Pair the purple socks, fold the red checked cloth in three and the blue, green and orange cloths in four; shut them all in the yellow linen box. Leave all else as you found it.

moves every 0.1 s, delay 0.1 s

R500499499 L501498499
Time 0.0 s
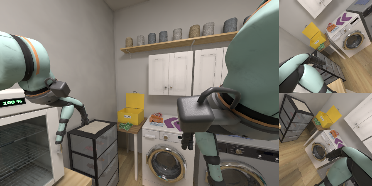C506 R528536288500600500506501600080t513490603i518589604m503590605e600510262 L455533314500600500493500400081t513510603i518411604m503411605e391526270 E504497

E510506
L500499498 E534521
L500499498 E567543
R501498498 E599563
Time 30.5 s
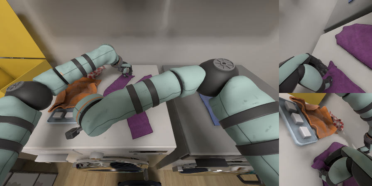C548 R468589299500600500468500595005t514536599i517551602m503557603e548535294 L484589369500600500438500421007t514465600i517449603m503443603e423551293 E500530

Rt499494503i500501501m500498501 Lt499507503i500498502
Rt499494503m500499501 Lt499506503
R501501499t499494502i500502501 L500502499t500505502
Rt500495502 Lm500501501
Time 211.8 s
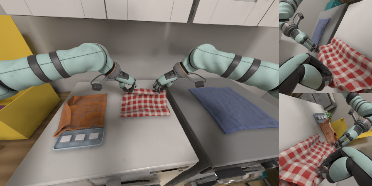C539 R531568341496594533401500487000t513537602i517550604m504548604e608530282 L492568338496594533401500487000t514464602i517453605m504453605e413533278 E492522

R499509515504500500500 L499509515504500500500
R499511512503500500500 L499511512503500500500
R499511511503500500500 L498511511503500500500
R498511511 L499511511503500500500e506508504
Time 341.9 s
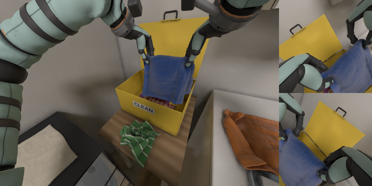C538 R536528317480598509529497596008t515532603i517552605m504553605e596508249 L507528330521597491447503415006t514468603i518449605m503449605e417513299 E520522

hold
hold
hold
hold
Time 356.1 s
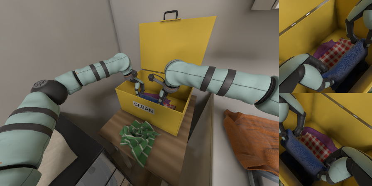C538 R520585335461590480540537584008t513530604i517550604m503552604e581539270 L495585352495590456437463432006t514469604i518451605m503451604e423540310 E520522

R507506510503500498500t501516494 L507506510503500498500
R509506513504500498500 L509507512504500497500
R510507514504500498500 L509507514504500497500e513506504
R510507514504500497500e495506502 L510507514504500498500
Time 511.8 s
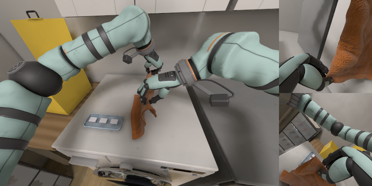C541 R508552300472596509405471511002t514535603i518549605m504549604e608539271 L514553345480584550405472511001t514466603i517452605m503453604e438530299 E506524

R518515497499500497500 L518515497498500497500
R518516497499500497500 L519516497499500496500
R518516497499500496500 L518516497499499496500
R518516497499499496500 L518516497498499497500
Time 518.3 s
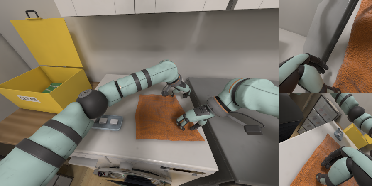C541 R547585295500600500401500512021t513526603i517557605m503561604e626547249 L552585341503594533401500511048t515492605i518431605m503431605e463552298 E506524

R483492497500500501500t499490501i500507501 L480491504499500499500
R481492497t500486501i500511501m500508501 L479493504498500499500
R482492497t500494500i500504500m500502500 L479493503498500499500m500499500
R482492496t500492500i500506500m500505500 L479492503499500499500i500499500m500499500
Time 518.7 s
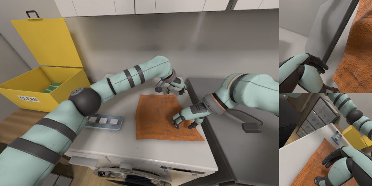C541 R541581294499600500401499512036t513516604i517564606m503565605e624546253 L545581343504595532401501511048t513491605i518431605m503431605e457551300 E506524

R482493495t500498500i500502500m500501500 L479492503499500499500t500501500m500499500
R482493496500500501500t500496500i500504500m500504500 L479492503499500499500m500499500
R486494497 L484494502499500499500
R493496498t500498500 L492497501
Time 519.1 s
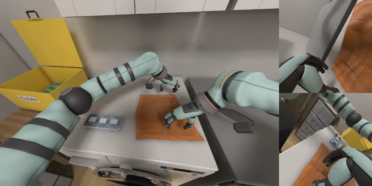C541 R533578293499600500401499512046t513510605i517569606m503568605e620545258 L536579345506595531401503511049t513492605i518430605m503430605e449551301 E506524

hold
hold
hold
hold
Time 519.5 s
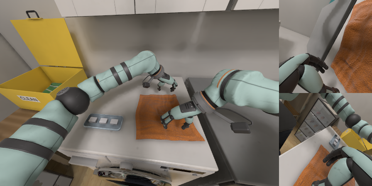C541 R531578293498600500401498512049t513508605i517570606m503570605e619545259 L535578345506595530401503511050t513492605i518430605m503430605e447551301 E506524

R497505499500499500500 L496504498500499500500
R495511499500498500500 L494510499
R494513499500497500500 L494513500499498500500
R494513499500497500500 L494513499499498500500
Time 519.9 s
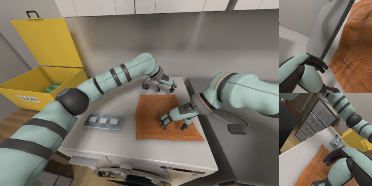C541 R531580293498600500401498510049t513508605i517571606m503570605e619547260 L534581345506595530401503510050t513492605i518430605m503430605e446553301 E506524

R494513499501498500500 L494512499499498500500
R494512499501498500500 L494511499
R496507499 L496506499500499501500
hold
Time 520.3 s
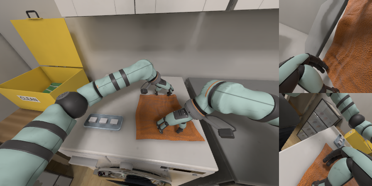C541 R528587293498600500400498506049t513508605i517571606m503570605e617551262 L531587345505596529400503508050t513492605i518430605m503430605e444556301 E506524

L499498498
hold
R499499499 L499499499
R499503499 L499503500
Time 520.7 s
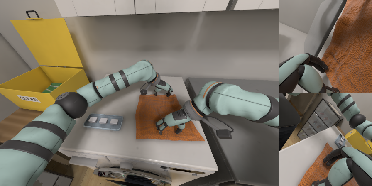C541 R528587293498600500400498506049t513508605i517571606m503570605e617552262 L531587345504596529400502507050t513492605i518430605m503430605e444556301 E506524

R499508499 L500507500
R499509499 L500509500
R500508499 L499509500
R499506499 L499506499
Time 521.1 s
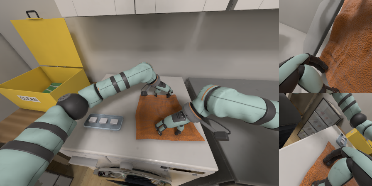C541 R528590293498600500400498506049t513508605i517571606m503570605e617554262 L531590346504596529400502507050t513492605i518430605m503430605e444558300 E506524

R499504499 L499505500i500499500
R500503500 Lt502500500
R500502501t502500500i501500499 L499504501
Lt503500500
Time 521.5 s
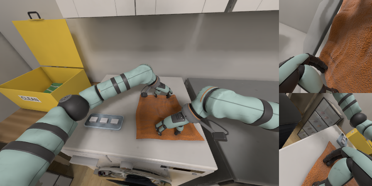C541 R528591294498600501400498506050t511508604i517570606m503570605e617554263 L532591346504595529400502507050t511492605i517430605m503430605e445559301 E506524

Rt502500500 L499503501
L499503501500500500500
Rt502502500i500499500 L499503500t503499500i501500500
Rt501507500i500495500m500498500 Lt502493500i500505500m500502500
R500501499t501513499i500491500m500496499 Lt502486499i500509499m500505499
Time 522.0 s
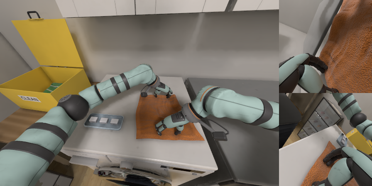C541 R528591294498600501400498506050t512508604i518571605m504570605e617554263 L531591346505595529400503507050t511492604i517429605m503430605e444559301 E506524

Rt501517499i500489500m500495500 L499502500t502481498i500513499m500507499
Rt501517498i500490499m500494499 Lt503482497i500512499m500507499
Rt501510499m500495500 Lt502490499m500506500
Rm500496500 L499502500t501497500
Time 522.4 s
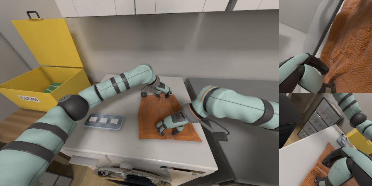C541 R528591293498600501400498506029t513521603i518561605m504565604e617554262 L531591346505595529400503507027t512477603i517439604m503436604e444559301 E506524

Rt500498501i500499501m500499501 Lt501503501i501501500m500501500
Rt500492501i500504501m500502501 Lt500509502i501496501m500497501
R500501500t500489502i500507501m500503501 Lt500513502i501493501m500495501
Rt500488502i500507501 Lt500513502
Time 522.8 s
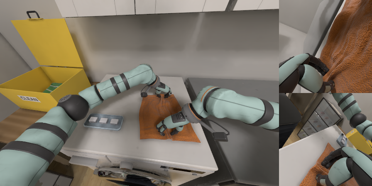C541 R528591293498600501400498506025t513523603i518559605m504562605e617554262 L532591346505595529400503507024t512476603i517441604m503438605e444559301 E506524

Rt500489501i500507501m500503501 Lt501512501i501492501
Rt500490501m500503501 L499503500t502509501
Ri500504500 Lt502508500i501494501
Rt500495500i500501500m499500500 Lt503504500i501497501m500502500
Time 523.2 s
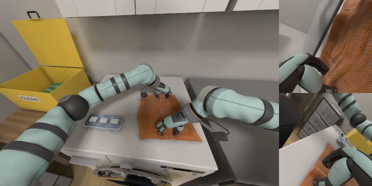C541 R528591293498600501400498506039t513514604i518566606m504565605e617554262 L532591346505595529400503507039t511487604i518436605m503435605e444559301 E506524

Rt500499500 Lt502500500i500498501m500501500
Rt501508499i500494499m500497499 Lt502490499i500504499m500503499
Rt501516498i500490499m500495499 Lt502482498i500509499m500504499
Rt502520496i500488498m501494499 Lt503479496i500512498m500505498
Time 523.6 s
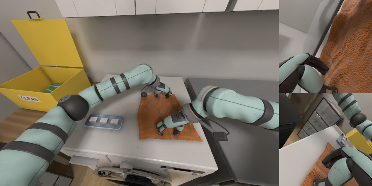C541 R528591293498600501400498506036t513515604i518564605m503564605e617554262 L532591346505595529400503507036t511485604i517435605m503437605e444559301 E506524

Rt501517496i500490498m500495499 Li500511498m500505499
R499502499t501511497i500492498m500494499 Lt502489497i500509498m500505499
Rt500504500i500496500m500496500 Lt501496500i500505500m500504500
Rt500499502i500499501 Lt500501501i500502500
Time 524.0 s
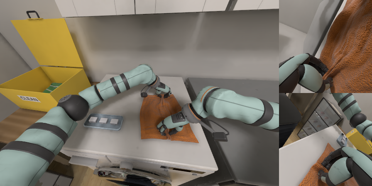C541 R528591293498600501400498506010t514533601i518554603m503557603e617554262 L532591346505596529400503507011t514468601i517446603m503443604e444559301 E506524

Rt499496502i500500501m500500501 Lt500503502i500500501m500501501
R500502499m500500501 Lt500504502
Rt499495501i500501501m500501501 Lt500505502i501499501m500500501
Rt499493502i500502501 L498503500t500506502i501498501
Rt499492502i500503501m500501501 Lt500508502m500499501
Rt500495502i500501501m500500501 L499503500t500505501i501499501m500501500
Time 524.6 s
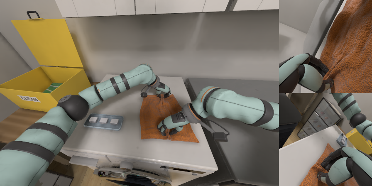C541 R528591293498600501400498506013t513528603i517553604m504555604e617554262 L531591346505595529400503507014t513471603i517446604m503444605e444559301 E506524

Rt500499501m500501501 Lt500500501m500501500
Rt501507499i500496499m500498500 Lt501493499i500502500m500503499
Rt501513496i500492498m500496499 Lt502487496i500506498m500504498
Ri500491498 Lt502486495i500508498m500505498
R500502500t501511496i500492497m500496499 Lt502489496i500508498m500504499
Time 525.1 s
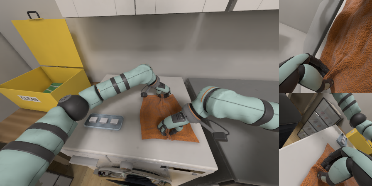C541 R528591293498600501400498506008t513532603i517551604m504554604e617554262 L532591346505595529400503507009t513468603i517447604m503446604e444559301 E506524

Ri500492497 L498502500
Rt501511496i500492497 Lt502490496
Lt502489496i500508498m500503499
Rm500498499
Ri499491497 L499503500m500504499
hold
Li500508498
R500503500 Lt502488496
Rm500498500
R500502500 Li500509498m500504499
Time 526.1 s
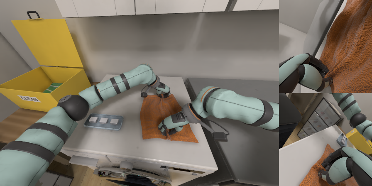C541 R528591293498600501400498506004t513534602i517551604m503551603e617555262 L532591346505595529400503507005t513466603i517449604m503449604e444559301 E506524

Lt502488495i500509497
Rm500497499 Lm500505499
Lt502487495i500509497
hold
hold
Li500510497m501505498
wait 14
R500499500 L498501501
R500496500 L498498501
R499494500 L499495500
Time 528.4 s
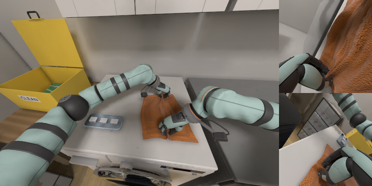C541 R528591293498600501400498506004t513534602i517551604m503550604e617554262 L532591346505595529400503507004t513466603i518449605m504450605e444559301 E506524

R499492499 L499493499
R499491498t501511496 L499491499t501486494
R499492498 L499491499
R499492499i500490497 L499492499
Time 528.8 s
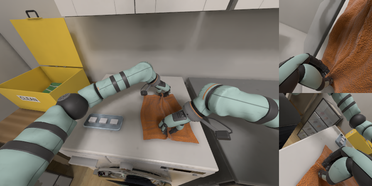C541 R528588293498600501400498506004t513534602i517551604m503550604e617552261 L531588346504596529400502507004t513466603i518450605m504451605e444557300 E506524

R500492500 L499492499
R499488500 L499488499501500500500
R499484499t502512496 L499483499
R499482499 L499482498502500500500
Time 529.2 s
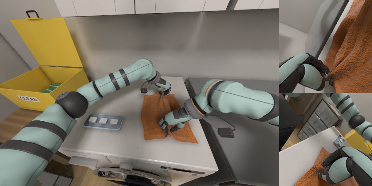C541 R528584293498600501400498506004t513533603i517550605m503550604e617550262 L531585346504595530400502507004t513466603i518450605m504450605e444555301 E506524

R498482499m500497499 L499482498502500500500
R498483499499501499500t501512495i500489496 L499482499502501500500
R499482499m500496499 L499483499
R499482499 L499483498502500500500
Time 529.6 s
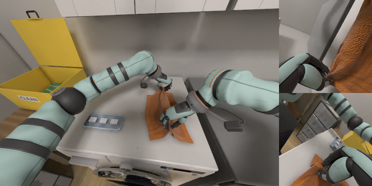C541 R528577293499600500400499507004t513534603i517551605m503550604e616546263 L531577346504595532400502508003t513466603i518450605m504450605e444551301 E506524

R498482499 L499482498
R498482499500500499500 L499482499502500501500
R499482499 L499481499502500501500
R499483500500501499500 L499482498502500500500
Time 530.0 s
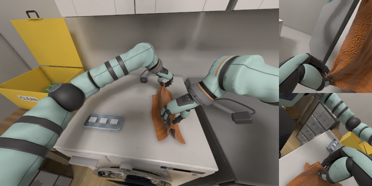C541 R528569293499600500400499507003t513534603i517550605m503550604e615541263 L531570346504594535400501508003t513466603i518450605m504450605e445547301 E506524

R497483500500501500500t501513495 L497483499502500500500
R488486500500500502500 L490486500502500502500
R480490501501500504500 L482490500502501504500
R476492502501500506500 L477492501503501505500
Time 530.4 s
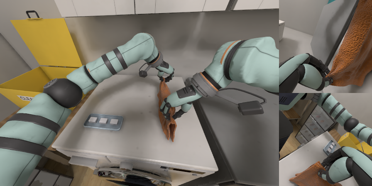C541 R525563293499600500400499508003t513534603i517551605m503550604e613538265 L529563346502593538400499508003t513466603i518450605m504451605e444543301 E506524

R476492501501500506500 L476491502503500506500
R477492501501500506500 L478491501502500506500
R477492501501500506500 L478492500502500506500
R477492501501500506500i500488496 L478492501502500506500
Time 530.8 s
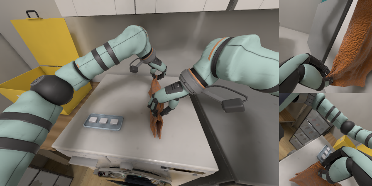C541 R515560294490600501401490508003t513534603i517551605m503550604e608539270 L520560347495591541401491509003t513466603i518450604m504451605e439539300 E506524

R478492501501500506500 L479492501502500505500
R486495501 L487495500
Rm501496499
L500498499500500501500
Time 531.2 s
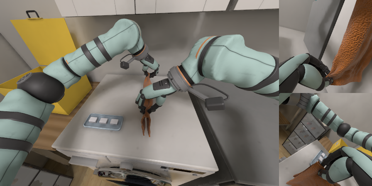C541 R507557295483599502402483507003t514534603i518551605m503550604e603539274 L512557348489589544402484508003t513467603i518450604m504451605e434537300 E506524

hold
hold
hold
hold
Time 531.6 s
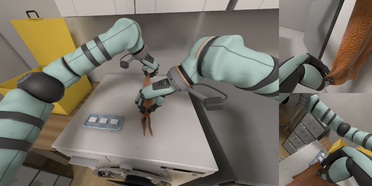C541 R507557295483599502402483508003t514534603i518551605m504549604e603540274 L511557348489589544402483508003t513467603i518450604m504451605e434537300 E506524

hold
hold
R500498498
hold
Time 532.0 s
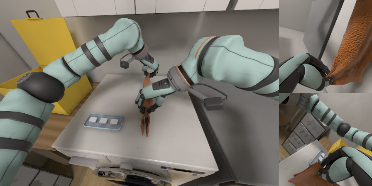C541 R507557295483599502402483508003t514534603i518551605m504549604e603540274 L511557348489589544402483508003t513467603i518450604m504451605e434537300 E506524

hold
hold
hold
hold
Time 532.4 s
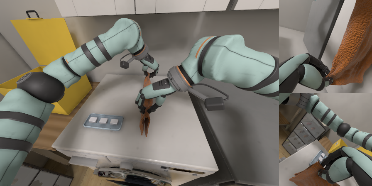C541 R507557295483599502402483508003t514534603i518551605m504549604e603539274 L511557348489589544402483508003t513467603i518450604m504451605e434537300 E506524

hold
hold
hold
hold
